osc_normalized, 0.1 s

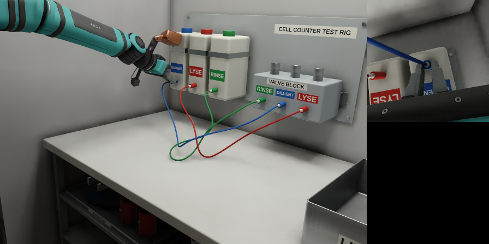R 829 328 179, 81 18 -55, -21 98 0, 14. Camera 167 -813 421, 51 81 -30, 85 -53 3

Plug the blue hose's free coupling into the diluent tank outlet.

[-0.004, 0.000, 0.001, 0.000, 0.000, 0.000, 1.00]
